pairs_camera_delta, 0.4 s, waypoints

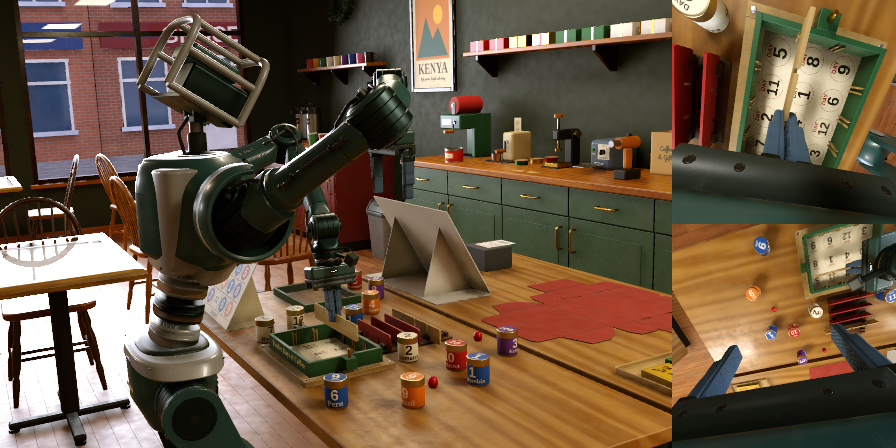R 114 -69 1532, 4 98 18, -43 -14 89, 110. L -2 214 1762, 11 99 2, -89 11 -44, 3. Base. Camera 621, -4 -98 -18

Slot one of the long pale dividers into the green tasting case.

R: position x=+0 y=+0 z=+0 | L: position x=-1 y=+11 z=+1 rotation rx=+0.2 ry=+0.0 rz=-0.2 grip=-3 | base forward=-1 left=+0 turn_left=+0.0
